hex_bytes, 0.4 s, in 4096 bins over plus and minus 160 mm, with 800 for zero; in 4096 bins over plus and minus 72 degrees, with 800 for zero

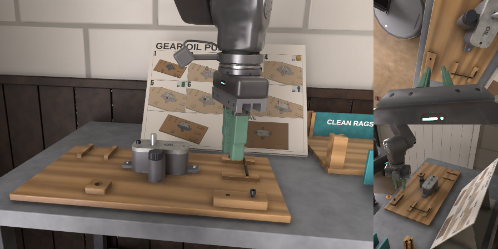R 80 170 472, -1 100 0, -23 0 97, 25. Camera 272, 1 27 96, 100 -3 0

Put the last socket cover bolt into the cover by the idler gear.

6C969C9757FF803623C4B
